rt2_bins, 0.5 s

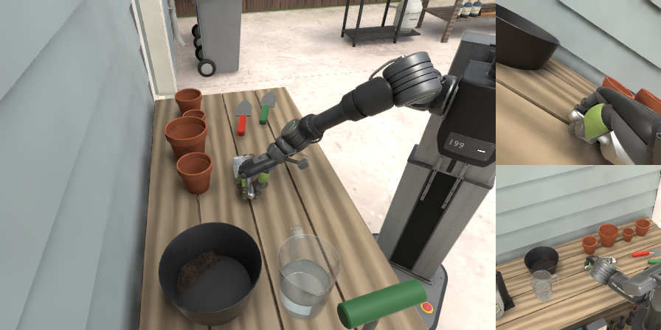R 463 -457 903, 29 1 -96, 65 -74 19, 12, tips 17 34 113, 26 63 113, 6 60 114, -11 58 110, -28 60 99. Camera 986 -88 1558, -62 -44 -65, -57 82 -2

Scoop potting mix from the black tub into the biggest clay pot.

0 128 128 128 128 128 128 178 128 119 128 128 138 129 128 137 129 128 138 129 128 137 128
